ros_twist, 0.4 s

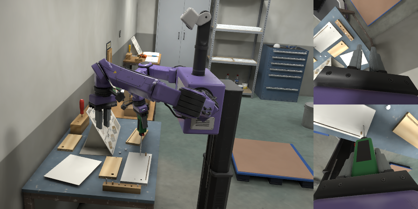R 296 -137 213, -22 -8 -97, 38 -93 0, 46. L 480 329 406, 0 0 -100, 80 60 0, 22. Base. Camera 398 1413 878, -10 -94 -33, -99 9 7

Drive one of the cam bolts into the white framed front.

right_twist: {linear: {x: 0.001, y: 0.000, z: 0.002}, angular: {x: 0.00, y: 0.00, z: 0.00}}
right_gripper: {position: 0.036}
left_twist: {linear: {x: 0.000, y: 0.000, z: 0.000}, angular: {x: 0.00, y: 0.00, z: 0.00}}
left_gripper: {position: 0.022}
cmd_vel: {linear: {x: 0.000, y: 0.000}, angular: {z: 0.000}}
